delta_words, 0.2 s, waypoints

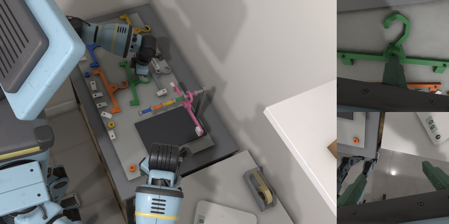R 50 991 335, -1 100 0, 77 1 -64, 110. L -50 1244 919, -25 97 -3, 12 0 -99, 0. Base. Camera 2072, 7 86 51, 100 -8 0

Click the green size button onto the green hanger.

R right 0 L left 1 down 11 tipaway 0 open 1 B500500500
